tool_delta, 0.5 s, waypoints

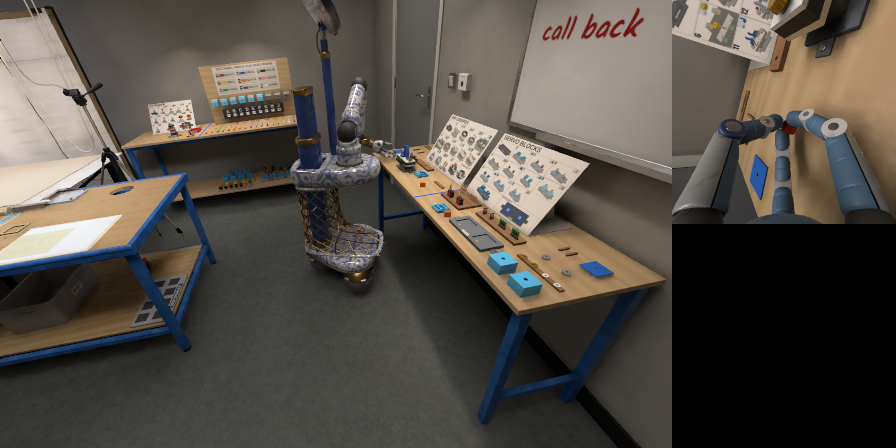R 324 633 1834, 87 42 -25, -40 91 13, 9, tips 0 -10 144, 12 5 146, -14 6 145. Base. Camera 1392, -5 53 85, 100 9 0

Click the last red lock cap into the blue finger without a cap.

R500516507500500500491t500498501i495500498m504500499 B500500500
